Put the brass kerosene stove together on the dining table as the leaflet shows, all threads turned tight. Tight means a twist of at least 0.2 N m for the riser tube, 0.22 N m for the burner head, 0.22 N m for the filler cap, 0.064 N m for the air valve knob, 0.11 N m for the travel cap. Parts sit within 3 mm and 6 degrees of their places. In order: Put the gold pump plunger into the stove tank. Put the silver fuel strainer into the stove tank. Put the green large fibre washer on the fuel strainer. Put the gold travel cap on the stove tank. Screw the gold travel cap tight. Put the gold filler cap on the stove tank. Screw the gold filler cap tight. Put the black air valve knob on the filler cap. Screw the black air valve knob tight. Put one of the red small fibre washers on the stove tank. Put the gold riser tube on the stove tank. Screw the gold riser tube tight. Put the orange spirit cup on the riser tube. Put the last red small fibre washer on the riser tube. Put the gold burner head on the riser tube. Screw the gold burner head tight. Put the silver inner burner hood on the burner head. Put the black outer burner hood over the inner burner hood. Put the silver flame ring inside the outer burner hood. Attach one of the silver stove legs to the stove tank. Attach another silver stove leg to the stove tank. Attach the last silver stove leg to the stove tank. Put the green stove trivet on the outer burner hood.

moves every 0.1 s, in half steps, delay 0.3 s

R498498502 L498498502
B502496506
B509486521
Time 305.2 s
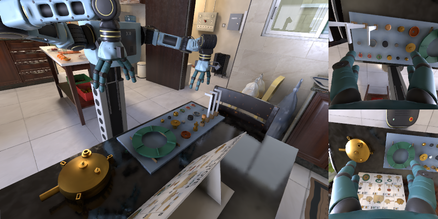C531 R458548378500600500565500576112t519434631i519566631m481566631r481434631e383504379 L553572450500600500435500424112t519566631i519434631m481434631r481566631e538532524

B517473538
B522464551
B524462555
B522466550
B516475537
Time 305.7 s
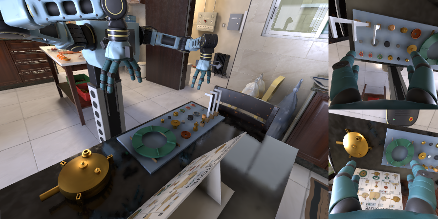C531 R467547373500600500559500581112t519434631i519566631m481566631r481434631e389504370 L555572453500600500441500419112t519566631i519434631m481434631r481566631e536532524

B508488518
L498498514
hold
hold
hold
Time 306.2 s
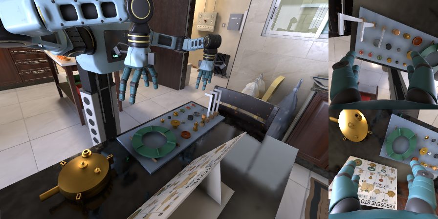C531 R482548363499600501547500588112t519434631i519566631m481566631r481434631e408504348 L559572454500600500453500412112t519566631i519434631m481434631r481566631e529532524

hold
hold
hold
hold
R501486506
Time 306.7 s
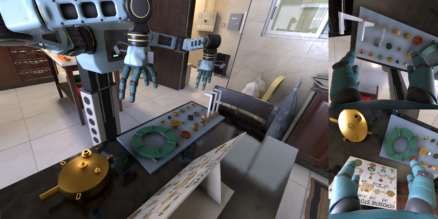C531 R482548364500600501547500588112t519434631i519566631m481566631r481434631e408504349 L559572454500600500453500412112t519566631i519434631m481434631r481566631e529532524

R510478511500498498500t500506500i500494500m500494500r500506500
R535480532505490491500t500512500i500488500m500488500r500512500
R560492556508480483500t500512500
R584516579512466470500t500511500i500489500m500489500r500511500
R598540593514454458500t500511500i500489500m500489500r500511500
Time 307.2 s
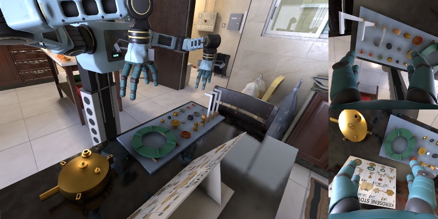C531 R483546365500600501547499588109t519438631i519563631m481563631r481437631e408503349 L559572454500600500453500412112t519566631i519434631m481434631r481566631e529532524

R605558599517446447500t500511500i500489500m500489500r500511500
R607568598515440437500t500511500i500489500m500489500r500511500e528538496
R605574599511440432500t500511500i500490500m500490500r500510500
R603576599506440426500t500511500i500489500m500489500r500511500
R603578599502444425500t500512500i500489500m500489500r500511500
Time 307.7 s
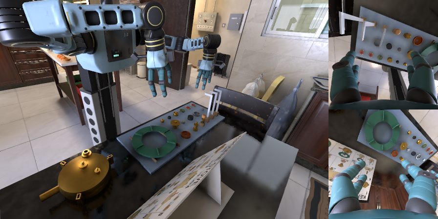C531 R502552382523596513518483597073t519456631i519546632m481546632r481454632e417505349 L559572455500600500453500412112t519566631i519434631m481434631r481566631e529532524

R603578599497448424500t500505500i500489500m500489500r500511500
R603580599494454428500t500506499i500495499m500495499r500505499
R601582599493462434500i500494499m500494499r500506499
R601584599495472450500t500504499i500495499m500495499r500505499e593576546
R601586599497484466500t500508498i500487497m500487497r500513497e602576563
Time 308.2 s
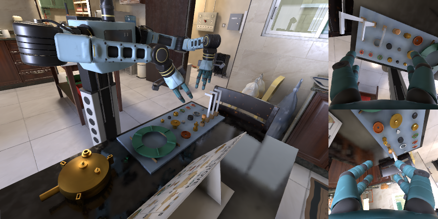C531 R526568402558575532468485594044t519471632i519531632m481531632r481469632e425515350 L559572454500600500453500412112t519566631i519434631m481434631r481566631e529532524

R598590597497492480500t500502500i500496500m500496500r500504500e606574580
R596594594t500498501i500501501m500501501r500499501e600574593
R582596579e584568595
R565592564e567560592
R540578541e542546569
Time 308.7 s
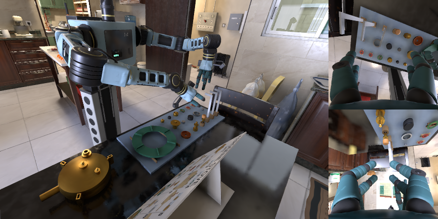C531 R549586423571558540451499587028t519477630i519522630m481522630r481478630e445530360 L559572454500600500453500412112t519566631i519434631m481434631r481566631e529532524

R519556522
R505534507
R500516502
hold
hold
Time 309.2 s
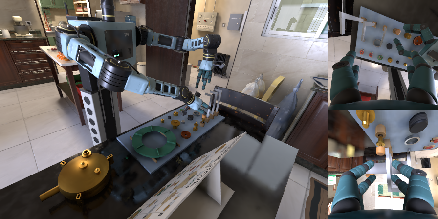C531 R560602434571558540451500587035t519474631i519525631m481525631r481475631e458541376 L559572455500600500453500412112t519566631i519434631m481434631r481566631e529532524

hold
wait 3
R494496499
R492496499
hold
hold
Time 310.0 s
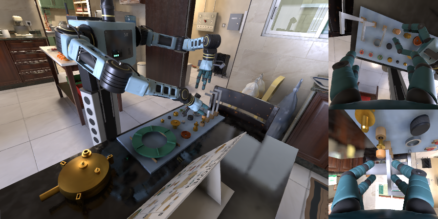C531 R560604434572557540451500587035t519474631i519525631m481526631r481474631e459542378 L559572455500600500453500412112t519566631i519434631m481434631r481566631e529532524

R496498503
hold
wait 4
R500506498
R506514497502500500500
R514524500
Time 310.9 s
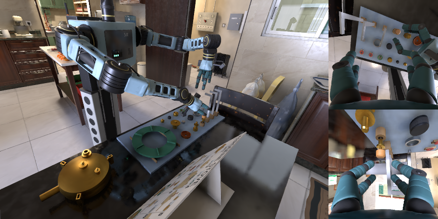C531 R560604434572557540451500587035t519474631i519525631m481526631r481474631e458543377 L559572455500600500453500412112t519566631i519434631m481434631r481566631e529532524

R519530503
R519530507
R515524508
hold
R500504502
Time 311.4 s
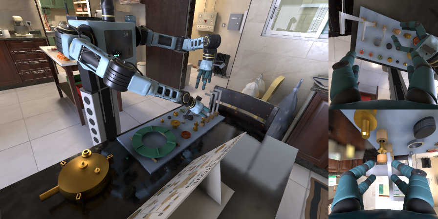C531 R563608434571557540451499587035t519474631i519526631m481526631r481474631e461542381 L559572455500600500453500412112t519566631i519434631m481434631r481566631e529532524

hold
Rt500505500i500495500m500495500r500505500
hold
Rt500505500i500495500m500495500r500505500
Rt500503499i500496499m500496499r500504499
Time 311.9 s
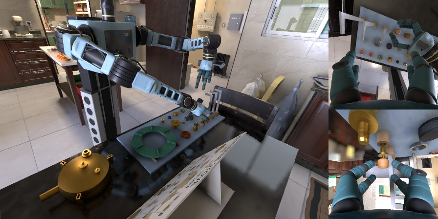C531 R565611434572557540451500587035t519474631i519525631m481525631r481475631e464541386 L559572455500600500453500412112t519566631i519434631m481434631r481566631e529532524

Rt500506498i500491497m500491497r500509497
Rt500505500i500495500m500495500r500505500
Rt500498501i500501501
Rm500498502r500502502
Rt500498500i500501500m500496501r500504501
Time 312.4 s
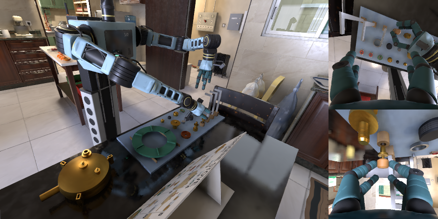C531 R565611434572557540452500587021t519481630i519518630m481517630r481483630e464541386 L559572455500600500453500412112t519566631i519434631m481434631r481566631e529532524

Rm500495500r500505500
Rm500494500r500506500
Rm500494500r500506500
Rm500495500r500505500
Rt500501499i500498499m500498499r500502499
